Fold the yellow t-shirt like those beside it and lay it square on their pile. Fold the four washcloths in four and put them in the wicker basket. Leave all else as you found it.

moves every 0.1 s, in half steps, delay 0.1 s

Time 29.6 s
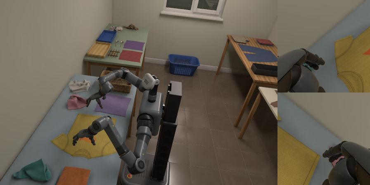C534 R434793614500600501401500514096t517487622i529606624m506607625r482607621e486757695 L436781506500600500599500486096t517513622i529394623m506393625r482393621e522792474

hold
R500496500 L500496500
R500488500e500488500 L500488500e500488500
R500476500e500474500 L500474500e500474500
R500464500e500464500 L500462500e500464500
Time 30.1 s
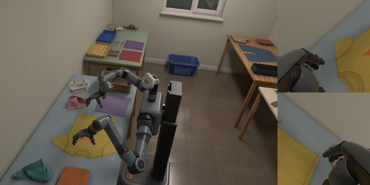C534 R434790614500600501401500514096t517487622i529606624m506607625r482607621e486754695 L436778506500600500599500486096t517513622i529394623m506393625r482393621e522790474

R501454501e500458500 L501454501e497458500
R501448501e500454500 L501450501e497452500
R500450500e500452500 L500450500e499452499
R500456500e500456500 L500456500e500456500
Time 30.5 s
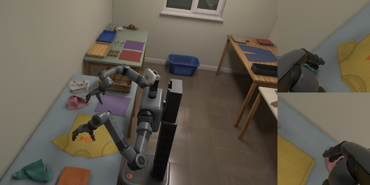C534 R434779614500600501401500514096t517487622i529606624m506607625r482607621e486744695 L436768506500600500599500486096t517513622i529394623m506393625r482393621e521780474

R500456500e500456500 L500456500e500456500
R500454500e500456500 L500456500e500456500
R500456500e500458500 L500456500e500456500
R500458500e500458500 L500458500e500458500
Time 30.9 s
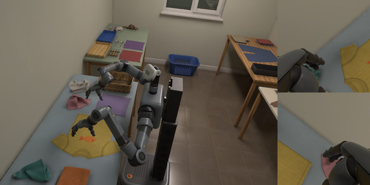C534 R434770614500600501401500514096t517487622i529606624m506607625r482607621e486735695 L436758506500600500599500486096t517513622i529394623m506393625r482393621e521770474

R500458500e500458500 L500458500e500458500
R500460500e500458500 L500460500e500460500
R500458500e500458500 L500458500e500460500
R501458501e500458500 L501458501e500458500
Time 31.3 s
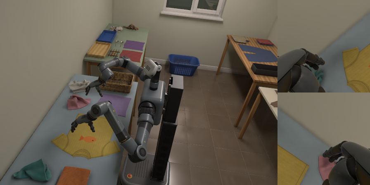C534 R434761614500600501401500514096t517487622i529606624m506607625r482607621e486726695 L436749506500600500599500486096t517513622i529394623m506393625r482393621e521761474

R501458501e500458500 L501458501e503458500
R500460500e500458500 L500458500e503458500
R500462500e500460500 L500464500e503462500
R500472500e500466500 L500474500e504470501
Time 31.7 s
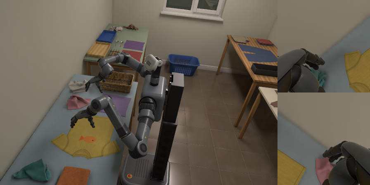C534 R434752614500600501401500514096t517487622i529606624m506607625r482607621e486717695 L436740506500600500599500486096t517513622i529394623m506393625r482393621e522752474

R500486500e500480500 L500484500e504482501
L500494500
R500500500
hold
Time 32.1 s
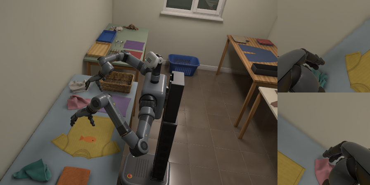C534 R434751614500600501401500514096t517487622i529606623m506607625r482607621e486715695 L436739506500600500599500486096t517513622i529394623m506393625r482393621e522750474

hold
hold
B500500503
B500500514
B500500530
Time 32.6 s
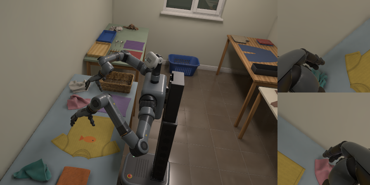C534 R434750613500600500401500513096t517487622i529606623m506607625r482607621e485714694 L437738505500600500599500487096t517513622i529394623m506393625r482393621e523750473

L501500496 B500500546
R501498493 L504500493 B500500557
B500500565
B500500571
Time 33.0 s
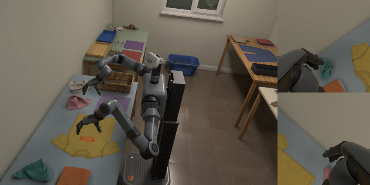C534 R433750592500600501400500497096t517487622i529606623m506607625r482607621e470714681 L453739486500600500600500503096t517513622i529394623m506393625r482393621e543750469

B500500573
B500500572
B500500568
B500500560
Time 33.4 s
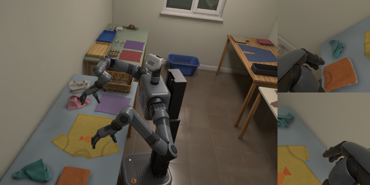C534 R436750565500600501403500476096t517487622i529606623m506607625r482607621e454714661 L479739466500600500597500524096t517513622i529394623m506393625r482393621e571750469

B500500549
R500500503 B500500535
R499500504 B500500520
L497498503
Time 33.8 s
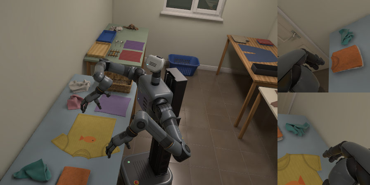C534 R441750552500600501406500465096t517487622i529606623m506607625r482607621e448714648 L495739458500600500594500535096t517513622i529394623m506393625r482393621e585750471

R499500504 L494500503
hold
R499500501
hold
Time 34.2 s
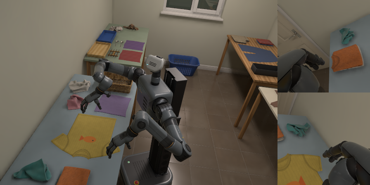C534 R441750552500600501406500465096t517487622i529606623m506607625r482607621e448714649 L493739458500600500594500535096t517513622i529394623m506393625r482393621e585750471

hold
hold
hold
R503500500499500499500
R508504497496500493500
